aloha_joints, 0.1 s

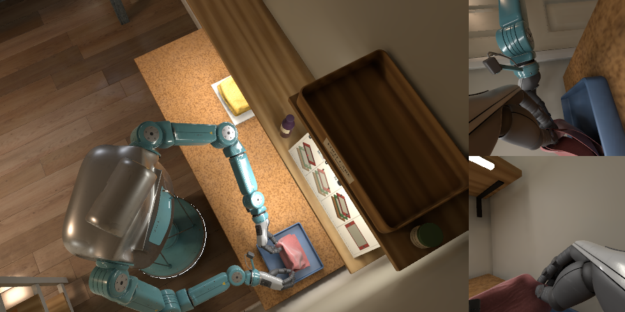R joints 33 16 -44 78 -45 -33 126, 652 -106 81, 68 49 -54, 72 -55 42, 0, tips 16 42 122, 20 56 125, 4 57 124. L joints 66 26 -90 80 0 -3 9, 586 -18 82, 78 -26 -57, 16 96 -22, 0, tips 12 -40 125, 20 -50 126, 4 -51 126. Torso joints 325. Base. Camera 449 -173 1698, -6 30 -95, 98 18 -1
[1.143, 0.448, -1.578, 1.404, -0.008, -0.046, 0.149, 0.00, 0.012, -0.040, 0.125, 0.020, -0.050, 0.126, 0.004, -0.051, 0.126, 0.569, 0.283, -0.760, 1.355, -0.793, -0.578, 2.196, 0.00, 0.016, 0.042, 0.122, 0.020, 0.056, 0.125, 0.004, 0.057, 0.124, 0.325, 0.000, 0.000, 0.000]

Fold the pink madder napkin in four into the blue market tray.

[1.117, 0.439, -1.567, 1.399, -0.018, -0.048, 0.142, 0.00, 0.017, -0.060, 0.117, 0.020, -0.037, 0.120, 0.004, -0.043, 0.122, 0.547, 0.285, -0.750, 1.352, -0.825, -0.564, 2.219, 0.00, 0.017, 0.050, 0.119, 0.020, 0.048, 0.122, 0.004, 0.055, 0.123, 0.325, 0.000, 0.000, 0.000]
